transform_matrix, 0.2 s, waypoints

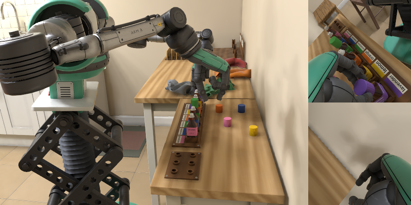R 403 -330 253, 0 1 -100, 100 0 0, 11, tips 15 29 124, 15 65 126, 6 44 74, -10 40 66, -21 39 60. L 491 202 109, -1 1 -100, 50 87 0, 19, tips 20 -28 124, 23 -64 126, 5 -62 125, -10 -43 56, -22 -42 51. Camera 199 -1050 524, 7 93 -35, 99 -10 -7
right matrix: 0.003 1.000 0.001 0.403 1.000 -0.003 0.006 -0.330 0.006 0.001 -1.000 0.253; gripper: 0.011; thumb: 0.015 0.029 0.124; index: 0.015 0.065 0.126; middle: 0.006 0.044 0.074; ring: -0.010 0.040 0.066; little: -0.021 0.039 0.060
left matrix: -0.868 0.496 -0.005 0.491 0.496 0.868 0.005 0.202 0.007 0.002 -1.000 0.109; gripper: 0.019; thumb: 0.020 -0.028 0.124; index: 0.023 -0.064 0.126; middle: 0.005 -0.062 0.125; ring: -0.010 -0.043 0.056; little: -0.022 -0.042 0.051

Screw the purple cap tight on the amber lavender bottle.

right matrix: 0.003 1.000 0.000 0.404 1.000 -0.003 0.006 -0.330 0.006 0.000 -1.000 0.253; gripper: 0.010; index: 0.015 0.065 0.125
left matrix: -0.807 0.591 -0.005 0.491 0.591 0.807 0.006 0.202 0.007 0.002 -1.000 0.107; gripper: 0.005; thumb: 0.010 -0.056 0.113; index: 0.021 -0.046 0.120; middle: 0.005 -0.052 0.121; ring: -0.011 -0.043 0.057
